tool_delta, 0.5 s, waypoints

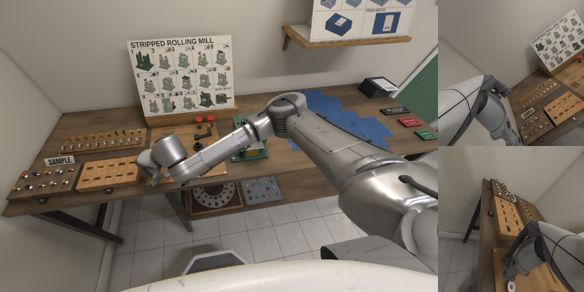R -246 571 314, -4 100 2, -91 -4 42, 2, tips 18 38 122, 19 64 124, 7 47 71, -11 45 63. L -567 153 219, 0 100 0, 16 0 -99, 104, tips 9 10 133, 25 -112 135, 6 -113 135, -11 -113 131. Base. Head -9 51. Camera 598, 0 78 62, 100 0 0

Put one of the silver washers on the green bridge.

R425440443500500500498t500506498i501494497m500501498r500500500 L501500500 B500500500
